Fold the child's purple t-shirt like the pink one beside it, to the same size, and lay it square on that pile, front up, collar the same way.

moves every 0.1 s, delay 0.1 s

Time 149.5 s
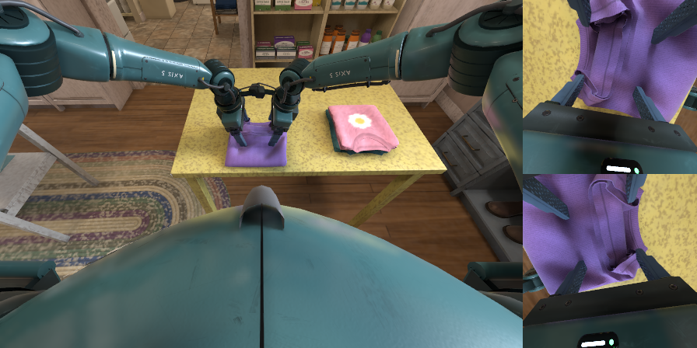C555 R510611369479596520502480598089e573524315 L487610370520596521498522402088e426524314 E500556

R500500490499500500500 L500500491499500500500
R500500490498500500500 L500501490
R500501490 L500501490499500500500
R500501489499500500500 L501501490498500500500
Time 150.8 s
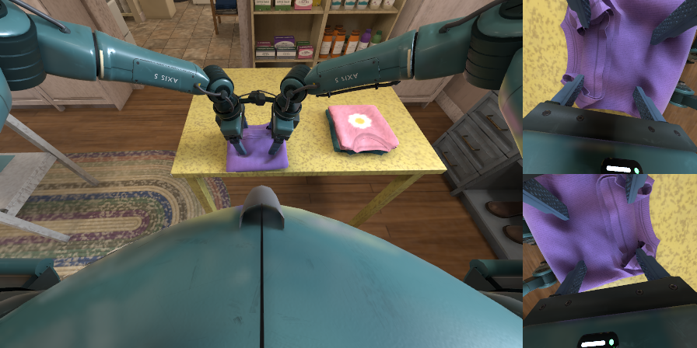C555 R510611361479596517502483599089e575521314 L487610362520596518498518402088e423521313 E500556

R500500500500500500497
hold
R500498500 L500498500
R500493500501500500500 L500492500501500500500
R500487500502500500500 L500487500502500500497
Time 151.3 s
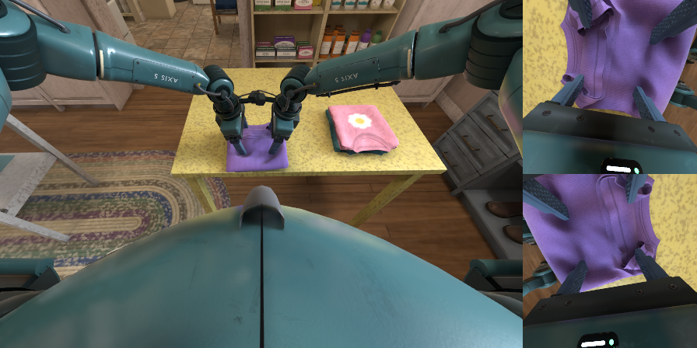C555 R510611361479596517502483599086e575521314 L487610362520596518498518402088e423521313 E500556

R500487499502500500500 L500487499502500500500
R500488499e500489498 L500488499
R500491499501500500500 L500491500501500500500
R500494499501500500491 L500493499501500500491
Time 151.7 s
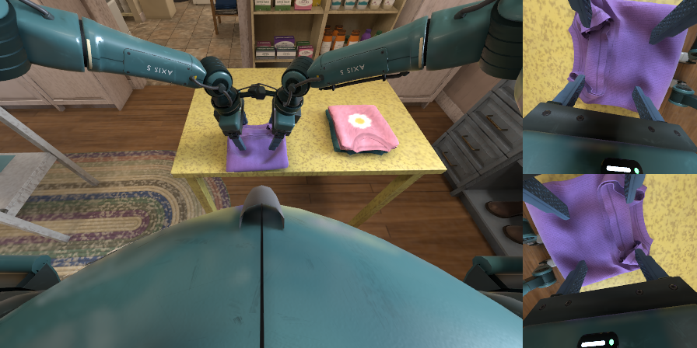C555 R510606361479596519502481598086e576517313 L487604362520596520498521402085e422517312 E500556

R501497499500500500500 L500496498500500500500
R500498498499500500475 L499499497499500500483
R499500497498500499500 L499500496
R500501497498500499477 L499500495498500501477
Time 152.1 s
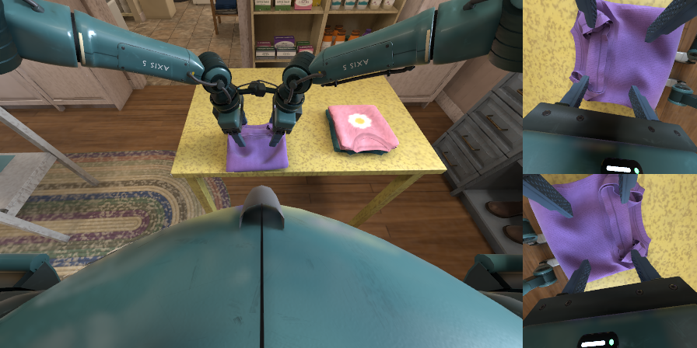C555 R510604360479596520502480598068e576515313 L487602361520596520498521402068e421516311 E500556

R500501497498500499500 L499501495
R500501497498500499479 L500502496498500501480
R500503497 L499503496498500501500
R501504497499500499481 L499504496498500501482
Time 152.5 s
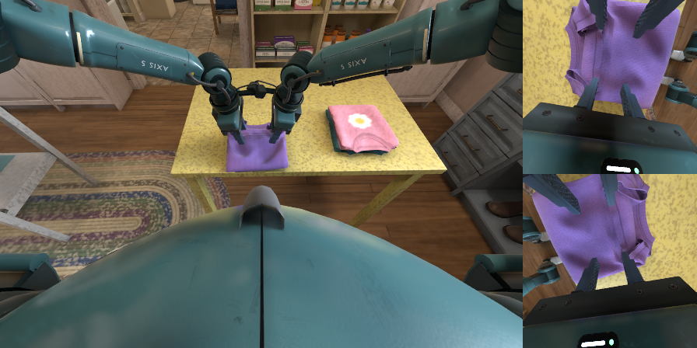C555 R510604359481597517502483599036e576515313 L487603359519597518498518402036e421516311 E500556

R501505497498500499500 L499506496498500501500
R500506497498500499490 L500506496499500501490
R500507498 L500506497499500501500
R500506499499500500500 L500506498499500500500
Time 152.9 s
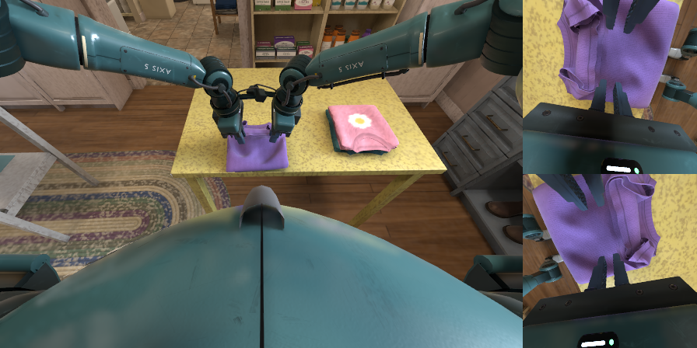C555 R510606358482597514502486599012e575516313 L486605357518597515498516401012e422516312 E500556

R500506500499500500500 L499507500499500500500
R500506500 L499506500499500500500
R500507500499500500500 L500506500
R500507500 L500507500499500500500
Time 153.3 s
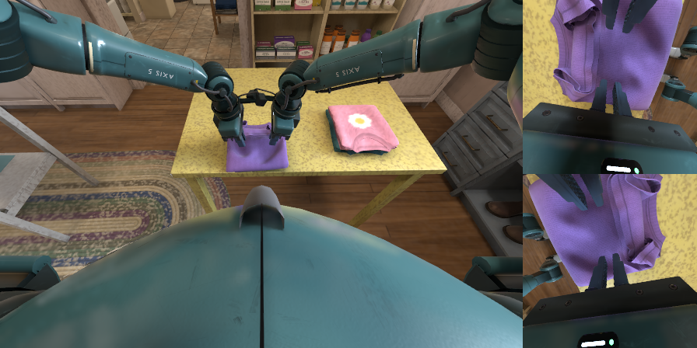C555 R510609357482598513502487599012e575518314 L486608356517598514498514401012e422518312 E500556

R500507500 L500508500
R500507500 L500507500
R500508500499500500500 L500508500
R500508500 L500508500
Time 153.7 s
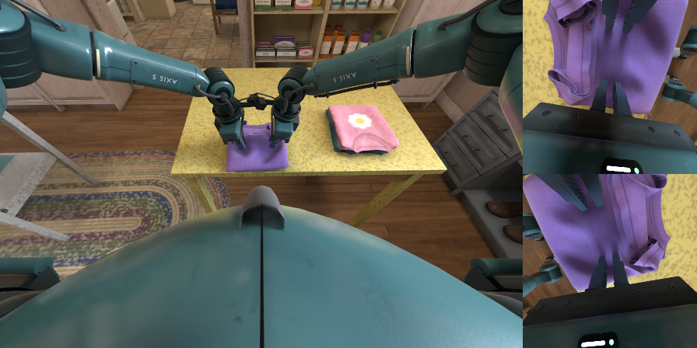C555 R510612357482598512502488599012e574520314 L486611357517598513498513401012e423520313 E500556

R500505500 L500505500
hold
hold
hold
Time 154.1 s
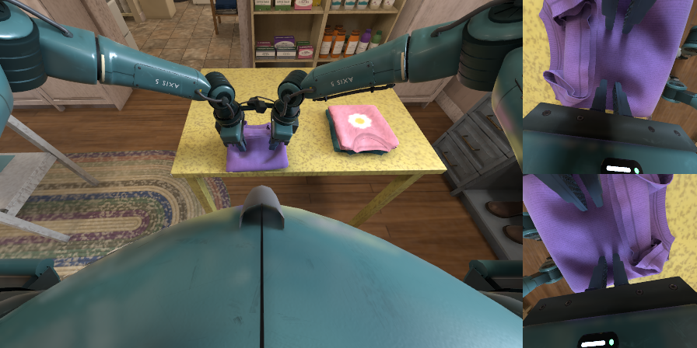C555 R510615357482598512502489599012e573522315 L486613357517598513498513401012e423522313 E500556

R500502500503500500500 L500502500502499500500
R500503500506500500500 L500503500505500500500
hold
L500502500501500500500
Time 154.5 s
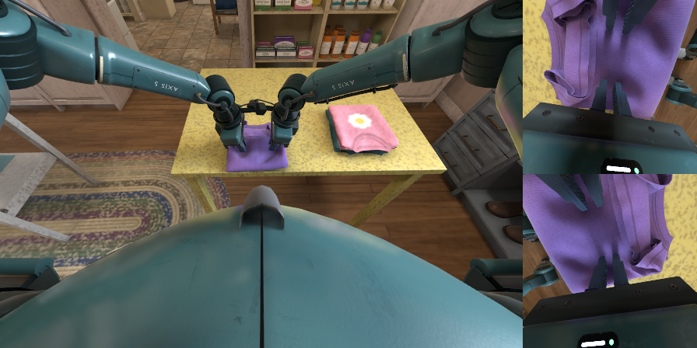C555 R510615357482597517502483599012e573521315 L486613357517597517498518402012e423521313 E500556

hold
hold
R500501502500500500506 L500502501500500500506
R500501503499500500512 L500502503499500500512
R500501504 L500502503
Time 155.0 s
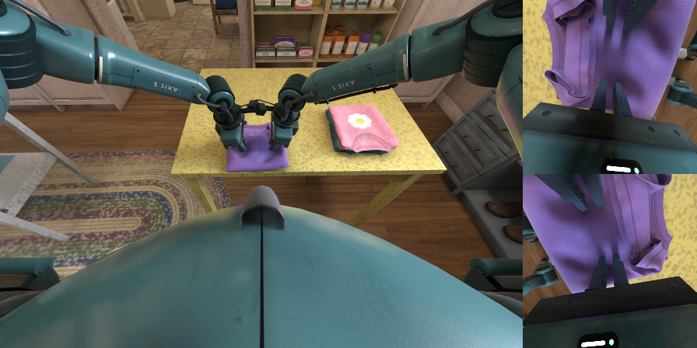C555 R510615358482597517502483599014e573521315 L486613357517597518498518402016e423520313 E500556

R500501503499500500507 L500502502499500500506
R500500503 L500501503
R500501503499500500506 L500502503499500500506
R500501504 L500502503499500500500
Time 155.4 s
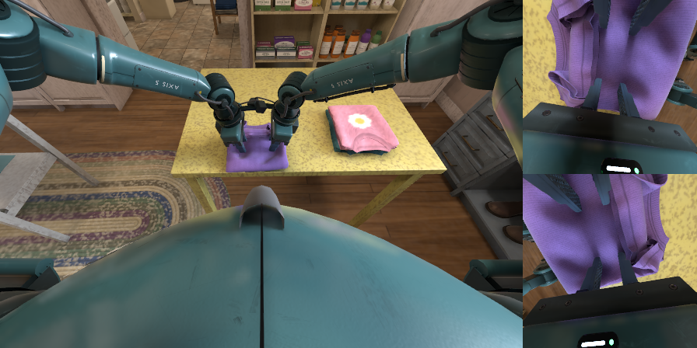C555 R511615359482597515502485599030e573522315 L486613358518597517498517401030e424521313 E500556

R500501504499500500506 L500502503498500500507
R500501504499500500500 L500502504
R500501503498500500506 L500502503499500500506
R500501504 L500502503499500500500
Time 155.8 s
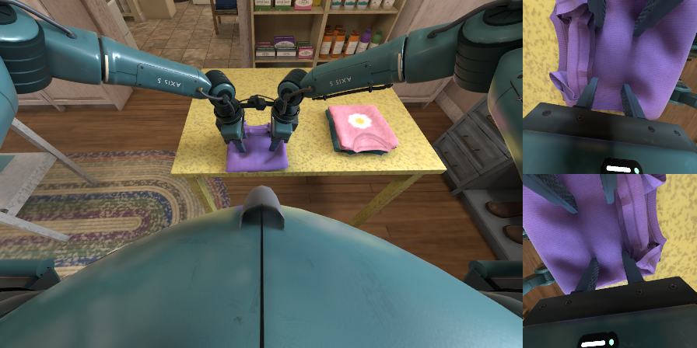C555 R511615361482597514502486599042e573523315 L486613360518597515499515401042e424523314 E500556

R500501504499500500507 L500503503498500500506
R500500504499500500500 L500502504
R500501503499500500506 L500502503499500500506
R500501504499500500500 L500502504499500500500
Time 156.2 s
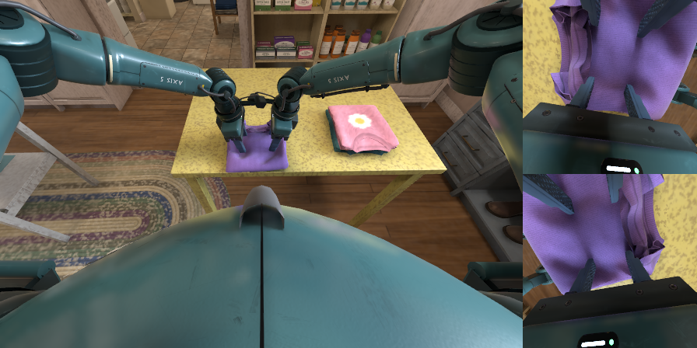C555 R511615362482598512502489599054e572524315 L486613361518598513498513401054e425524314 E500556

R500501504498500500506 L500503503498500500506
R500501504 L500502504
R499501503 L500502503
R500500503
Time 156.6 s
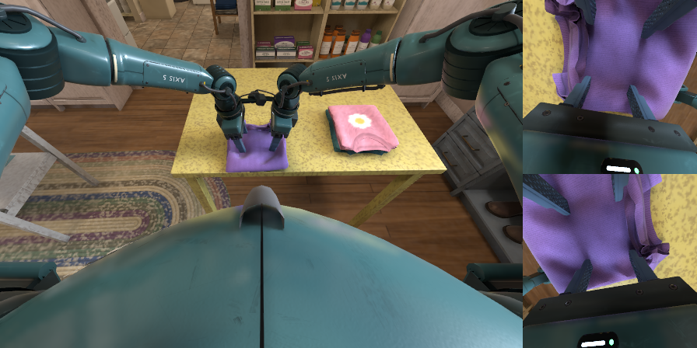C555 R511615363482598509502491600066e571526316 L486613363518598510499511401066e426525314 E500556

R500501502
hold
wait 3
R500501501500500500506 L500502501500500500506
R500501502 L500502503
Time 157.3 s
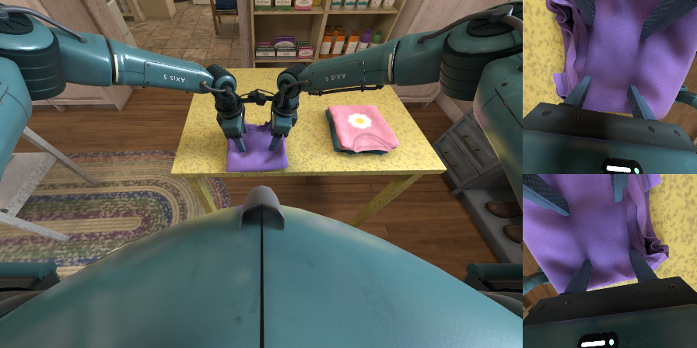C555 R511615364482598509502491600066e571526316 L486613363518598510499511401066e426525314 E500556

R500501503500500500511 L500502504500501500512
R500501503 L500502503499501501500
R500501504499500500506 L500502503499500501507
R500501505 L500502504
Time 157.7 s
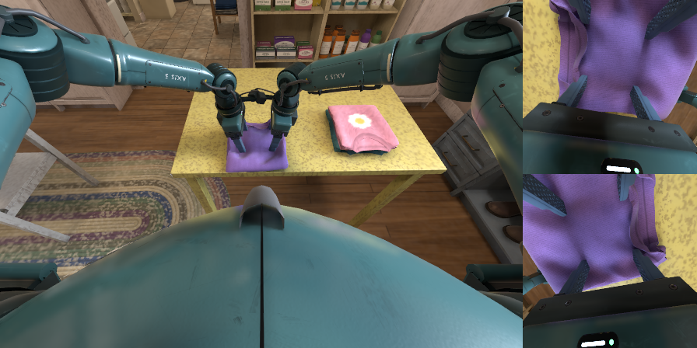C555 R511615365482598509502491600079e571527316 L486613364517598509498510400078e427526315 E500556

R500502504499500500506 L500502503500500500507
R500501504 L500502504500500500500
R500501503500500500507 L500503503499500500506
R500501504500500500500 L500502504
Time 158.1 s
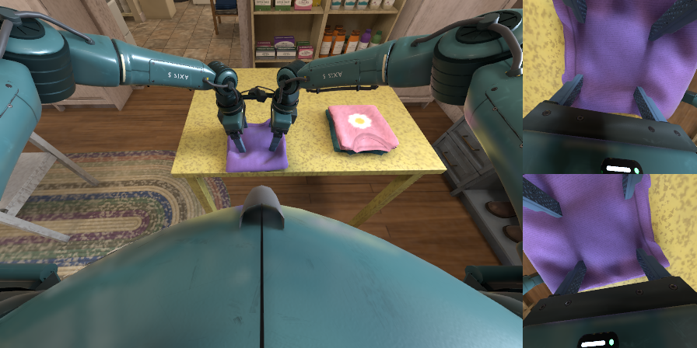C555 R511615367482598507502493600090e569528316 L486613366517598509498509400091e428527315 E500556

R499501504499500500506 L500502504499500500506
R500501505 L500502504
R500502504500500500507 L500502504500500500507
R500501504500500500500 L500501504
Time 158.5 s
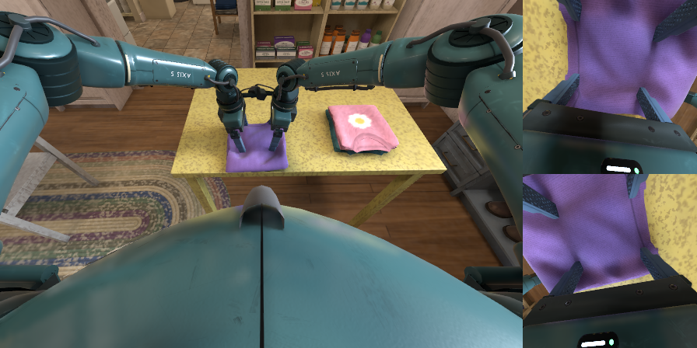C555 R511615368482598506502494600103e568530316 L486613367517598507498507400103e429528315 E500556

R500501503 L500502503500500500500
R500501503 L500502503
R500501502
hold
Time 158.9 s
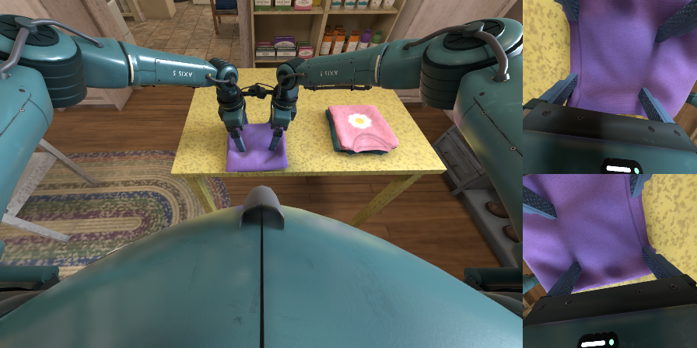C555 R511615370482598506502495600110e567530316 L486613369517598506499507400110e430529315 E500556

hold
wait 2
R500499501505500500500 L500499501505500500500
R500496501509500500500 L500497500509500500500
R500495500510500500500 L500496500511500500500
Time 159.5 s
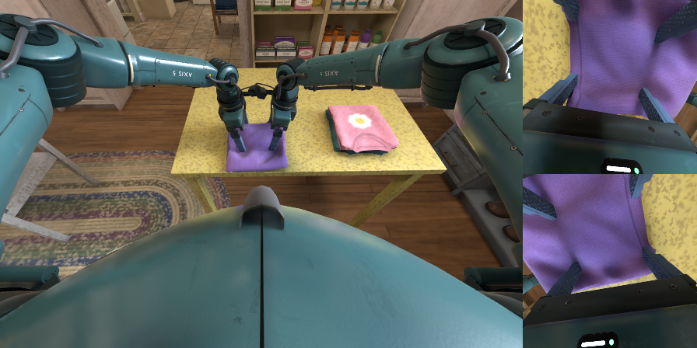C555 R511615370482598508502492600110e568529316 L487613369517598509498509400110e429528315 E500556

R500496499510500500500 L500497500510501499500
R500498500508500500500 L500497500507500499500
R500499500505500500500 L500499500505500500500
L500501500
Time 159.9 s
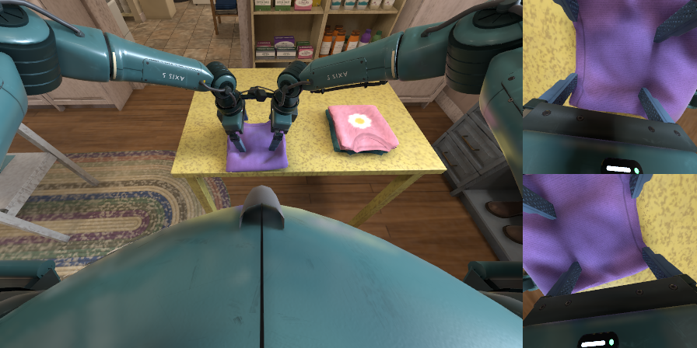C555 R511612369482596522502478598110e571523316 L487610368517596521498522402110e426523314 E500556

R500501499
R500502498 L499501499501500500500
R501501498 L500501498
R501501496 L500502497
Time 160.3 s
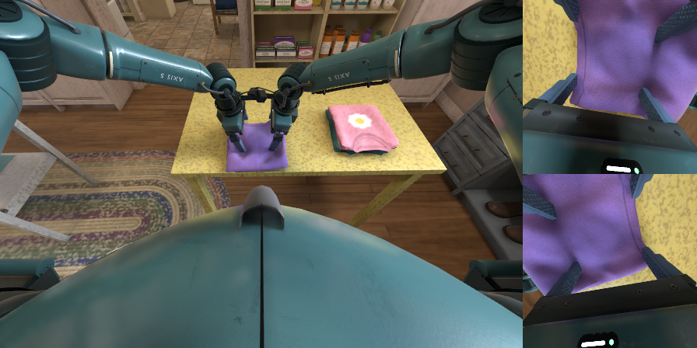C555 R511612369482596523502477597110e571522315 L487610368517596524498524403110e426522314 E500556

R500502495 L500502495
R500501494 L500502494
R500501493 L500502494
R500501493 L500502493
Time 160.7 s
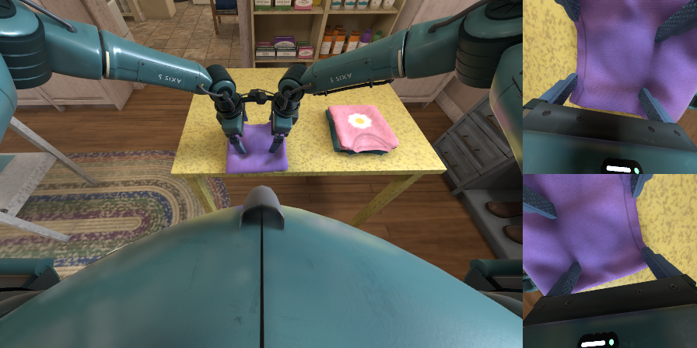C555 R511612367482596523502477597110e572521315 L487610366517595524498525403109e425521314 E500556

R500501492 L500502492
R501502491 L500502492
R501501491 L500502491
R501501490 L500502491
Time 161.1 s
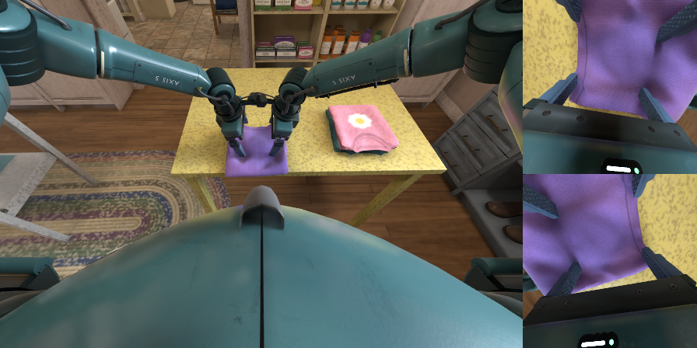C555 R511612363482596523502476597110e573519314 L487610363517595524498525403109e425519313 E500556

R500502491 L500502491
R500501495
R500501498 L500502498
hold
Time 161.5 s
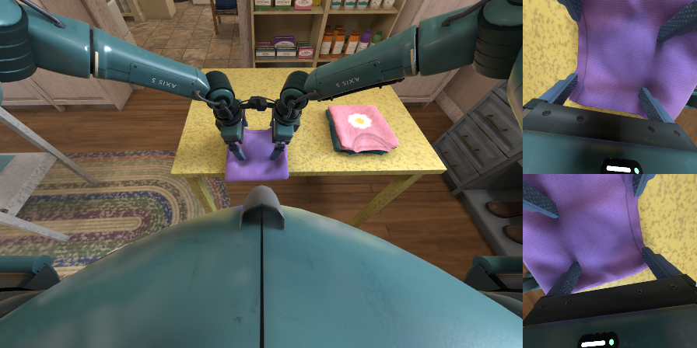C555 R511612360482596523502477597110e574518314 L487610360517595524498525403110e424518313 E500556

hold
R500493499501500500500 L500494499500500499500
R500485499502500500500 L500487499500500498500
R500482499502499501500 L500484500501500498500
R500484499502499502500 L500484500502500498500
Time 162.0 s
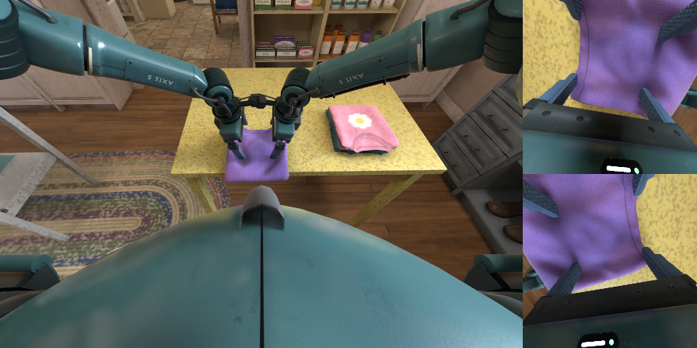C555 R511609359482595525502475597110e575515313 L487607359519595524498525403110e422517312 E500556

R500486499502499502500 L501486499502500497500
R499487499502499503500 L501487498502501497500
R500489497503499504500e513499496 L500489497503501496500
R501491496504498504500e517501495 L500490495504501495500
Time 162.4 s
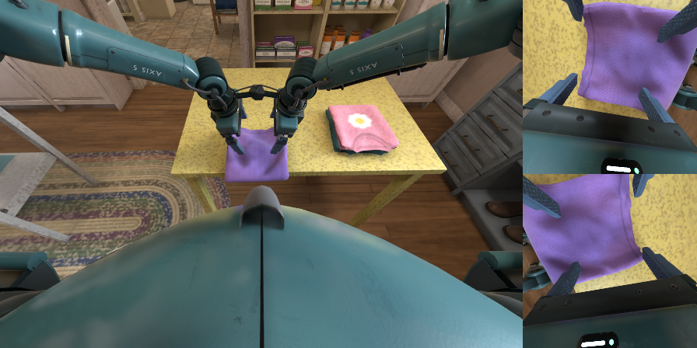C555 R511602359478594527501472596110e578511311 L487601359522594527499528404110e419513310 E500556

R500491493505497505500e518503495 L499491492505501495500e482501493
R499491491507497506500e522507493 L499491490506501494500e477508492
R498493488508497506500e529521493 L499492488507502493500e475511490
R498493487508497507496e538543491 L501493487508503493496e473517489
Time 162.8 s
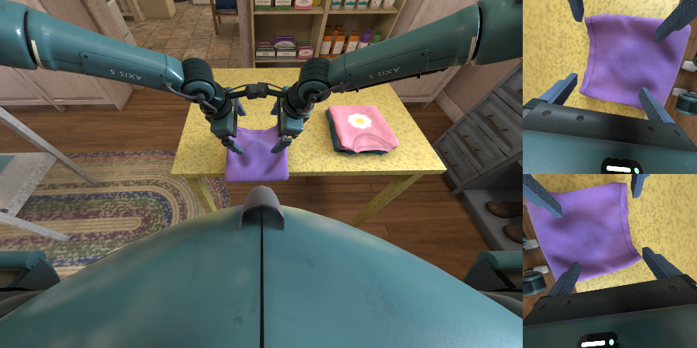C555 R511598356470589534500465594110e587513309 L487597356530589534500535406110e411513307 E500556

R500493488509497507500e537551487 L502494486509503493500e469534488
R502494488509497507500e532547484 L501495485509503493497e468546485
R500496487509497506500e523540484 L498496486509502494500e472546484
R500498488509497505500e518534485 L499498487509502495500e478540482
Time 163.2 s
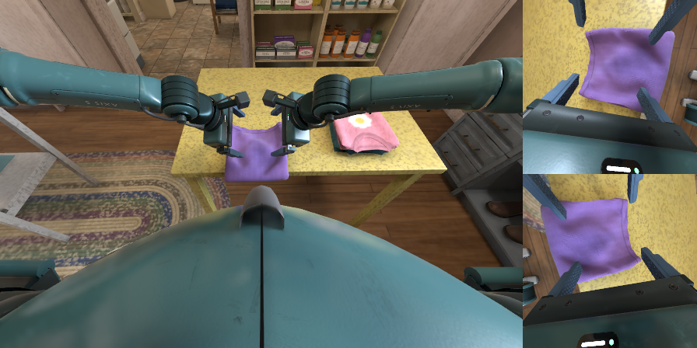C555 R511595350459580543500453588106e602532303 L487594349541580543500548412105e397527301 E500556

R500500488509497504500e514530485 L500499488509503495500e483534483
R500501488509497504497e512527485 L500500488508503496500e486529483
R499501488508497504500e511525485 L499501487508502496500e489527483
R499501487508497504500e509524484 L500501487509502496497e490526482
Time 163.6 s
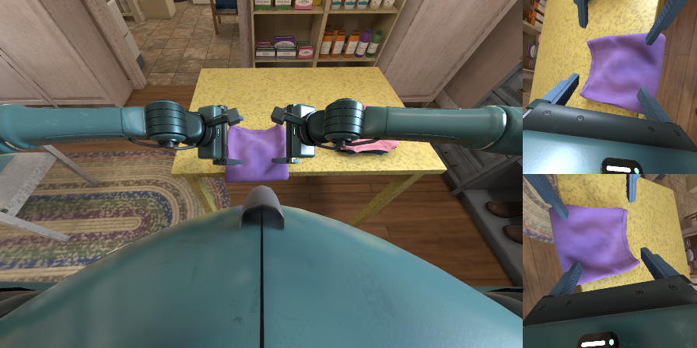C555 R511594344452571552499441581103e609546297 L486593344548571552500559419105e390542293 E500556

R500502487508497503500e508522484 L500502487509502497500e491525482
R500503487508498503500e507521483 L500503487508502497500e492523482
R499504487509498503500e506522483 L500503487508502497500e493522481
R499504487509497502497e505524481 L500504486508502498500e494523480
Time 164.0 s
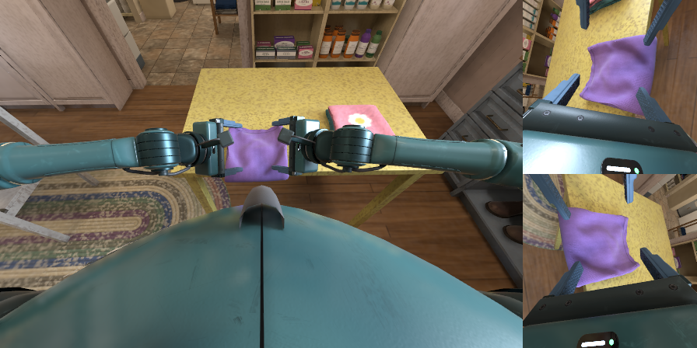C555 R510595338446562558499431573103e613556290 L486594338552561559501569428102e385553285 E500556

R497504488507497502500e501536474 L501504488507502498500e498531476
R498504491505498502500e495548465 L502503491506502498500e502540470
R499505493505499501500e489554458 L502503492505502499500e508547464
R502505494504500501500e486547458 L499504494504500499500e510543463
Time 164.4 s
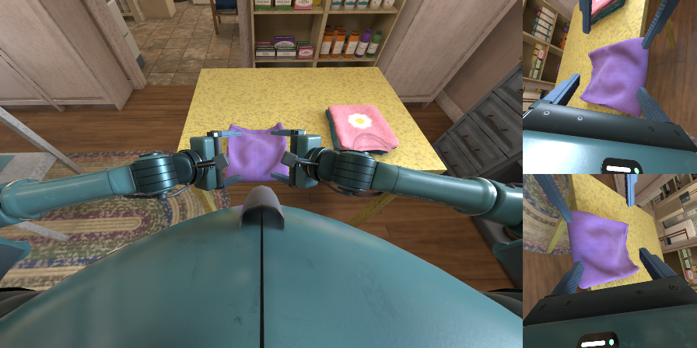C555 R509597333442553562499424565100e613572278 L486596333556553564501577436102e384567274 E500556

R504503497502501500500e491527473 L497504497e507524476
L498501500501499500500e502507492
R500501501 L500500501e501502499
hold
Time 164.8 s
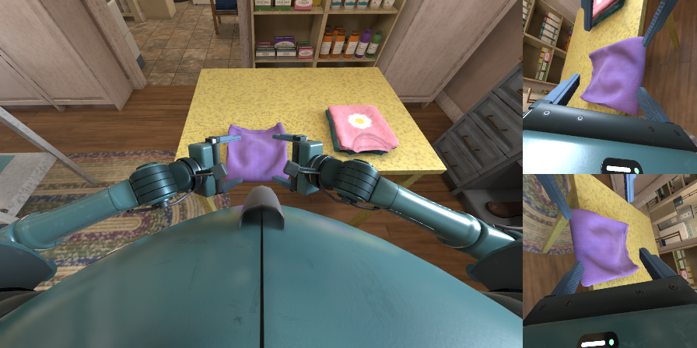C555 R510598331442551564499421562100e609584267 L486597331556550566501579439102e387579264 E500556

hold
R499504498500499501500e499505493 L500505498500501500500e501504494
R499509496e497510487 L500509496500501499500e502509487
R500512496e495512485 L499511496500501499500e503511485
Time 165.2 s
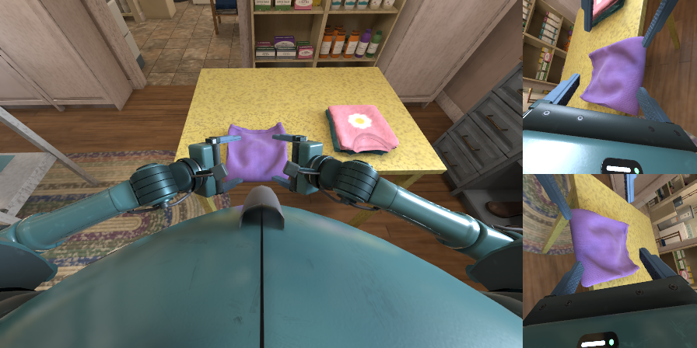C555 R510599331441550563499421562100e609585265 L486598331557550565501579439102e388580263 E500556

R500512498e494512485 L499512498e504511485
R500514499e493511484 L500513499e506512486
R500515500e492511484 L500515500e508513486
R500516501e492511485 L500516501e508513486
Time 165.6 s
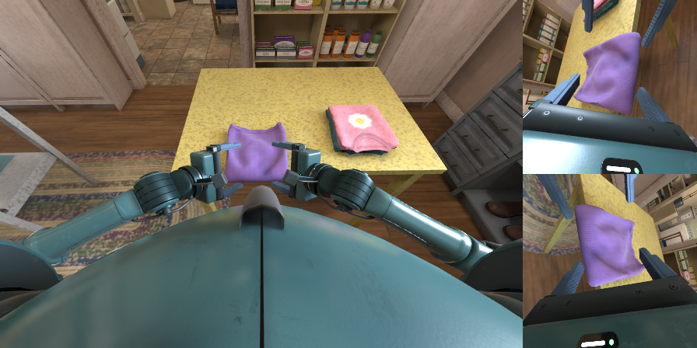C555 R510604330441550563499421562100e606590259 L486603330558550565501579439102e390584256 E500556

R500516501e493509487 L500516501e508511487
R500514501e494507489 L500514501e506509490
R500512501e495506492 L500511501500500500497e505507492
R500508502e497504496 L500508502e505506494
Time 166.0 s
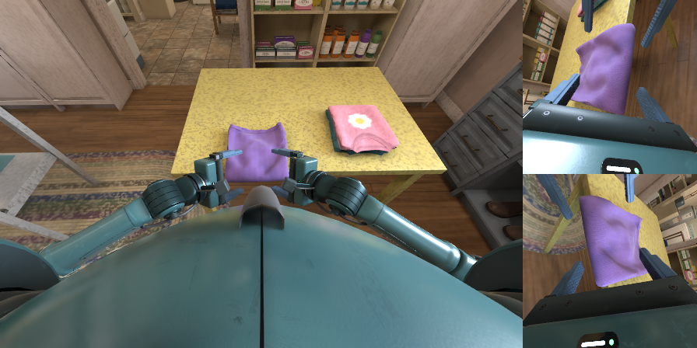C555 R510611330441550563499421562100e603594253 L486610330558550565501579439102e393589251 E500556

R500506503500500500495e498502498 L500506503e505506496
R500505505e496503499 L500505504500499500496e506505497
R500504506500501500491e494504499 L500504505500499500491e507505498
R500503507e495503501 L500503507500499501500e507506499
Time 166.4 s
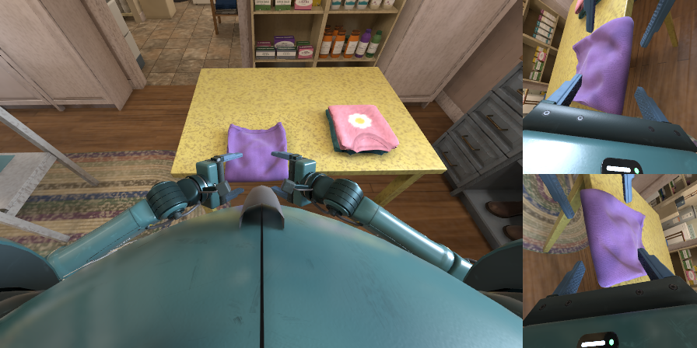C555 R510614332440550563499421562095e601596252 L486613331558550565501579439095e395592249 E500556

R500502507 L500502507e507505501
R500500504500500499500 L500501504e504503500
R500500501 L500500501
hold
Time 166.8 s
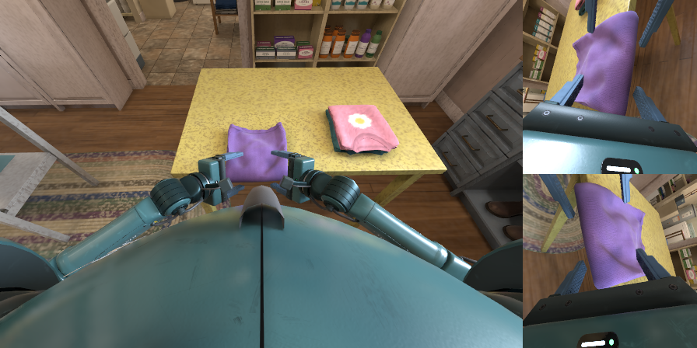C555 R510615334441550564499421562090e600596253 L486614334557550565501579439090e398594249 E500556

hold
R500500500500500500490 L500500500500500500490
hold
hold
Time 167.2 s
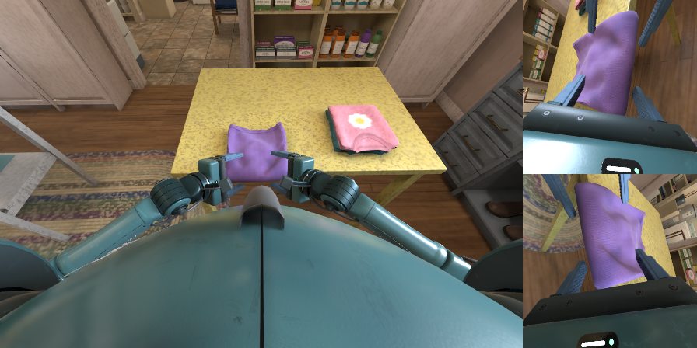C555 R510615334442551563499421562083e600596253 L486614334557550565501579439080e398594249 E500556

hold
R500500500500500500490 L500500500500500500490
Le503503497
hold
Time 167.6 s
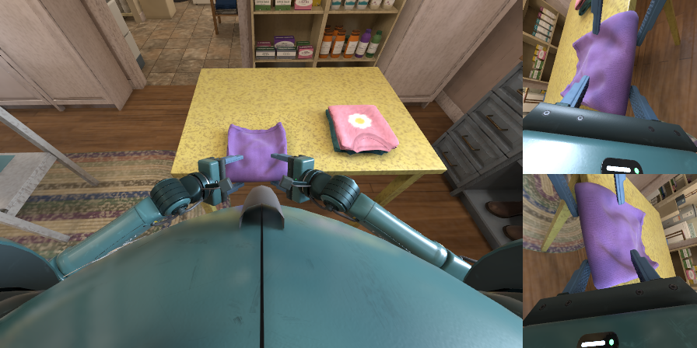C555 R510615334442551563499421562070e600596253 L486614334557550565501579439070e398594249 E500556

hold
L500500501
R500500500500500500490 L500500501500500500490
L500500500
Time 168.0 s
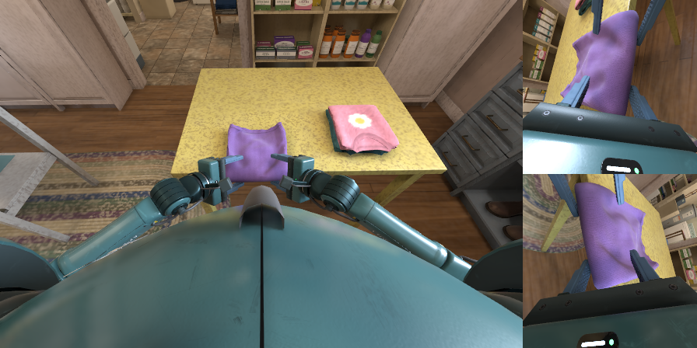C555 R510615334442550563499421562065e600596253 L486614334557550565501579439065e399594248 E500556

hold
hold
R500500500500500500490 L500500500500500500490
hold
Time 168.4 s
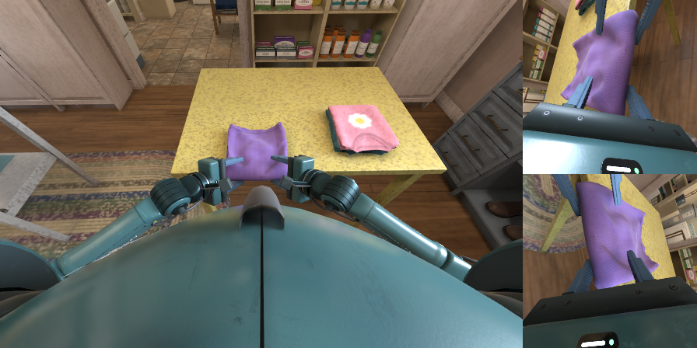C555 R510615334442550563499421562055e600596253 L486614334557550565501579438055e399594248 E500556

hold
hold
R500501500500500500490 L500500500500500500490
hold
hold
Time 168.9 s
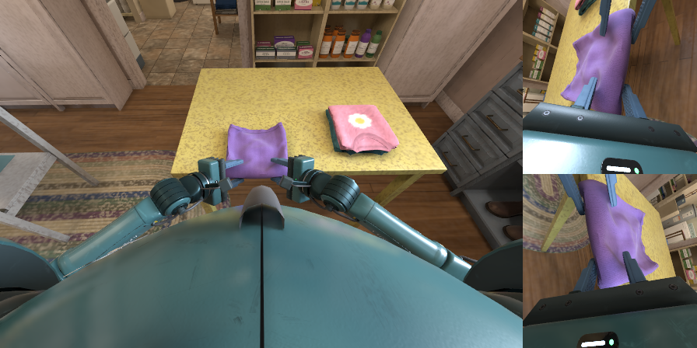C555 R510615334442551563499421562041e600596253 L486614334557550565501579438041e399594248 E500556

hold
R500500500500500500490 L500500500500500500490
hold
hold
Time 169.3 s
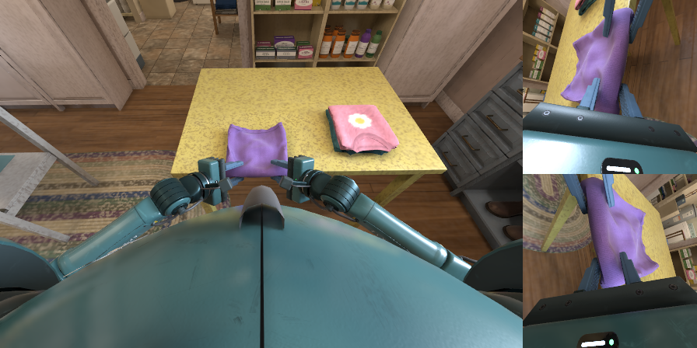C555 R510615334442551563499421562031e600596253 L486614334557550565501579438031e399594248 E500556

hold
R500500501500500500490 L500500501500500500490
hold
hold
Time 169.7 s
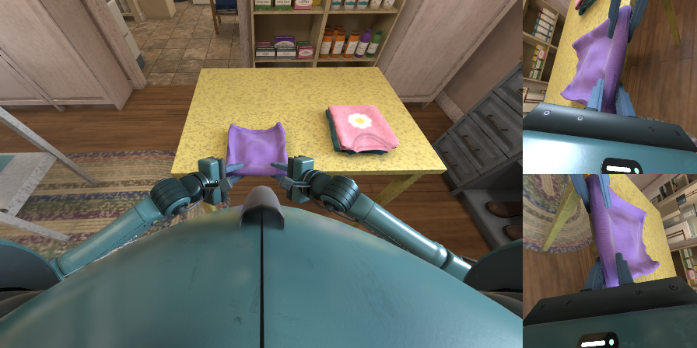C555 R510616334442551563499422562021e600596253 L486614334557550565501579439020e399594249 E500556

hold
R500498502501501500490 L500501500500500500490
R500498502501501500490 L500501500500500500490
R500496503501500501492 L500500500500500500493
